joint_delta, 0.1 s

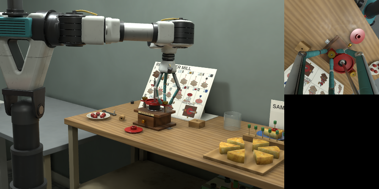R joints 87 71 -96 104 88 -79 -46, 534 -439 133, 2 5 -100, 19 98 5, 36, tips 0 -24 200, 21 13 200, -21 12 200. Torso joints 506. Base. Camera -1251 -803 566, 94 25 -21, 26 -96 1

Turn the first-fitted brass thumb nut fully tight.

R500500500500500500500499t500503500i498498500m502500500 B500500500
